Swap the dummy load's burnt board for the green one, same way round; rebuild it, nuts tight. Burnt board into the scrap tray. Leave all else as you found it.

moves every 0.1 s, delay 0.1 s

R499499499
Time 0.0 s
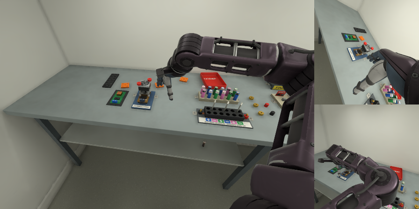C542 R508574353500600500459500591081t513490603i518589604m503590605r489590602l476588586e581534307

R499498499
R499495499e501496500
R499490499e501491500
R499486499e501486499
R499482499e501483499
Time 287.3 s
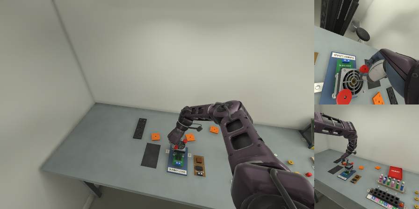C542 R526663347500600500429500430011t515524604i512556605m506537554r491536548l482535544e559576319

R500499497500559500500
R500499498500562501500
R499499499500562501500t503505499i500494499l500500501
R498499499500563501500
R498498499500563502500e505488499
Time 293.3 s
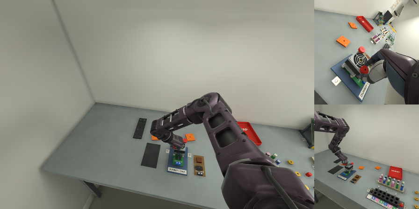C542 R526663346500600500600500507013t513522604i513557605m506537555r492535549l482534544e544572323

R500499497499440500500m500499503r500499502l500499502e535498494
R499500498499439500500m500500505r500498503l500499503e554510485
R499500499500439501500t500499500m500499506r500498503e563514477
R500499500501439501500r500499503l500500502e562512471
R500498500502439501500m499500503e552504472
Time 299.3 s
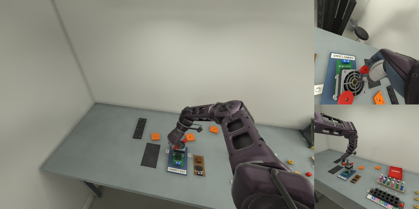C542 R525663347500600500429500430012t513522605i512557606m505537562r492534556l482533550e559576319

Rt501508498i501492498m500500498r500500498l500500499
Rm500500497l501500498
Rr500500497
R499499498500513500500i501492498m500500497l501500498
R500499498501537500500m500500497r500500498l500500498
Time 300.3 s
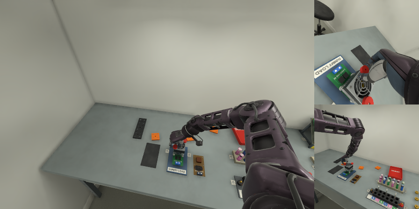C542 R525663347501600500401501510010t512524605i513556605m506537557r492534551l482533546e575570313

R499498499500561501500e504495498
R499499499501561500500t502508498r500501499l500501500e508513492
R501499498500561499500i501495499
R501499498499560499500
R500500498499560499500
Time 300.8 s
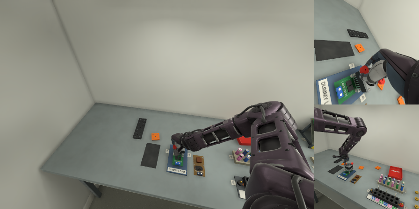C542 R525663347499600500467500595011t512523605i513556605m506537555r492535549l482534545e578571311

R499500499500560499500e468518513
R499500498500561499500e461512516
R499500498500561499500i500492498r500501499e450496522
R499500498500562499500e444485523
R500499499500561499500t500503499i500496499e449485517
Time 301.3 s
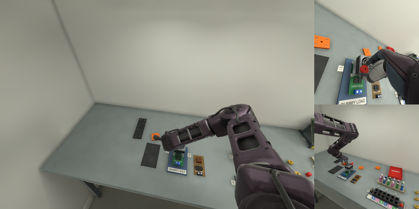C542 R525664346499600499570501571010t514524604i513556606m506537555r492535549l482535545e560577318

R500499499500560499500t499500500i501500500r500499501e460492509
R499499498500535500500t500498500i501503500e475494505
R499499498500487500500t500497500i500505500
R500499499500452500500t501495500i500506500m500500502r500500502l500500501e509485502
R500499498500441500500t500496500i500504500m500500505r500499503l500500502e525491498
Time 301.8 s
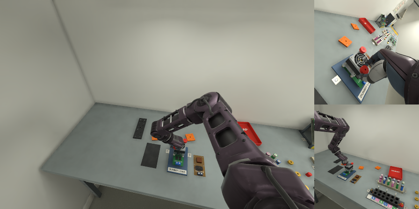C542 R526663346500600500599500516014t513521605i513558605m506537555r492535550l482535545e544571323

R499500497499439500500i500501500r500499504l500498504e545504490
R499500498500439500500m500500505r500499504e560513481
R500499500501440501500r500500502e562514474
R500498500501439501500m500500503r500500502l500500501e560508470
R500498500501439500500l501500501e548500473
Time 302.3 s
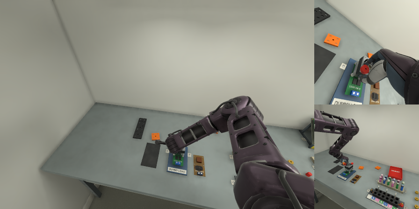C542 R525663346500600499531501595019t513517605i513561605m506537561r492533554l482533549e566572317

R500498500501438500500
R500499501501438501500
R499499501500439501500
R499499501500439501500
R499498501500440501500e480493514
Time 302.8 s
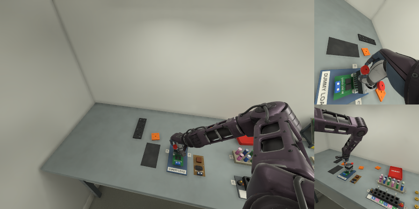C542 R525663346501600500427501568019t513517605i513561605m506537562r492533555l483533550e579568311

R499498501501440501500e481508510
R500500499500439499500e480522507
R501500498500439499500t500506500i500495500
R501500498499440499500
R499499498499453499500i500495500
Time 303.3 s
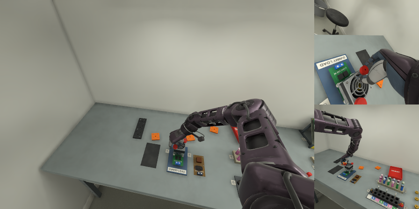C542 R525663347500600501407500464018t513518605i513560605m506537562r492533555l483533550e568573316

R498499498499477499500t500505500i499500500
R499499498t500501499i500497499
Rt500506498i501493498m500500498r500501499l500500499
Rt500507498i501492498m500500497r500500497l500500498
R499499499501513500500
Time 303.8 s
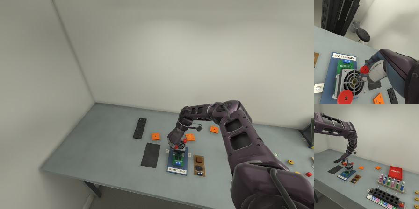C542 R525663347500600500430500429012t513522604i513557605m506537562r492534555l483533549e558576319

R499499499501537500500m500500497l500500498
R500499499501555500500m500500497r500500498l500500498
R500499499500561501500r500500498
R499499499500560501500i500494499m500500497r500500498l500501498
R499499500500561501500
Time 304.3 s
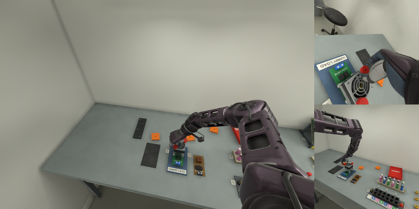C542 R525663347501600500401501489011t513523604i513556605m506537557r492533552l482533546e572571314

R498498500500561501500
R499498500501561500500t502506499r500501499l500501499e502493500
R500499501501560500500e505513494
R501500499500560499500e503524493
R502500499500560499500
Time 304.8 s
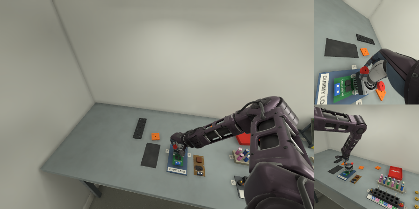C542 R525663347499600500447499585012t513522605i513555605m506537555r492534550l482534545e578568311

R501500499500561499500t501507498i501495499r499501499
R500500499500561499500e466515515
R500500499500561499500e461509517
R500500498499560499500e450496522
R500500498499560499500e445485523
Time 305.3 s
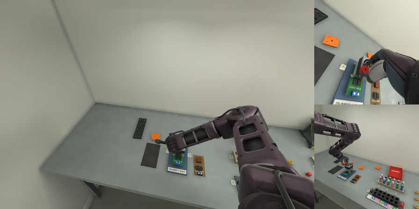C542 R525663346499600500554501584011t514523604i513557605m506537555r491535549l482535544e566578316

R500499499500561498500t500502499i500496499e449485517
R500499500500561498500t501499500i500501500e459492509
R499498500500534500500t501497500i500503500e474492506
R499498501501486500500t501496500i500506500
R501499500500452500500
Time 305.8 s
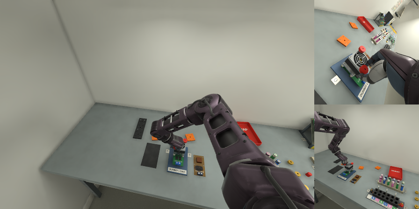C542 R526663346500600500600500503012t513522604i513557605m506537555r491535549l482535544e544572323

R501499498500440500500m500500502r500500502l500500501e528491497
R499500497500439500500i500501500m500500504l500498502e544503490
R499500498500439501500t500499500m500500505l500499502e556511482
R500499500500439501500t499499500m500500505r500500502e562513474
R500499501501440501500l500500501e559509470
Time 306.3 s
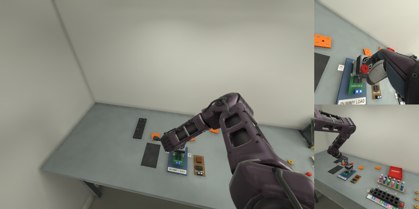C542 R525664346500600499550501586018t514519604i513561605m506537559r491535551l482533546e560571320

R501499501502440500500r500500502l500500501e547502473
R500498500502438500500l500500501
R500499500501438501500r500500502l501500501
R499499500500439501500l501500501
R499499501500440501500t500500501l501500501
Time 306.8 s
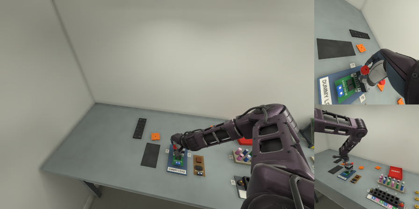C542 R525664346500600500444500583019t513518604i513561605m506537562r491535553l481533548e580570310

R499498502500440501500l500500501e479492515
R499498501500439500500r500499501l500500501e480508511
R500500499500439499500l500500501e479522508
R502501498500439499500t500506500i500496500r500499501l500500501
R501500498500440499500
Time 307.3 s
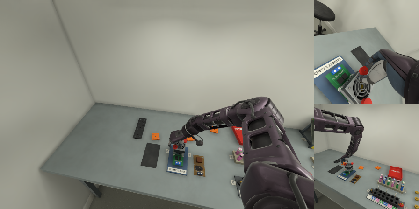C542 R525663347500600501401500486019t513518605i513561605m506537562r491534555l482533549e571570315

R498499498499453499500t500506500i500496500
R498498499499476500500t500505500i500495500
R499499498t500500499
Ri500495500
Rt500506498i500497499
